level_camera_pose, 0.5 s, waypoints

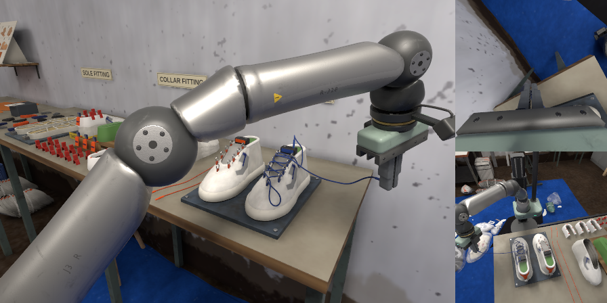R 296 234 450, 22 96 15, -89 26 -38, 3. Base. Camera 374, 0 36 93, 100 0 0
R574558362522596515411526462003 B500500500

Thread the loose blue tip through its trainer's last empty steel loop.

R556581377500596527400501495000
